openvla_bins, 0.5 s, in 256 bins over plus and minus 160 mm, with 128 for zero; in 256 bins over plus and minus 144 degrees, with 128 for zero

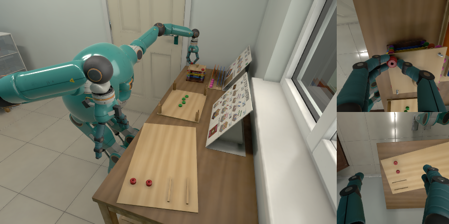R -184 85 598, -3 82 57, 31 -54 78, 126, tips 0 -75 146, 12 74 147, -12 74 147. L 208 -435 1588, -2 83 56, 89 27 -36, 15, tips 0 17 145, 12 -15 146, -12 -16 146. Base. Camera 666, 3 -82 -57

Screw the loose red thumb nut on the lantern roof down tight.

128 128 128 128 128 128 255 128 128 128 128 128 128 128 128 128 127 129 127 127 172 159 0 128 129 128 128 127 128 128 127 128 128 128 128
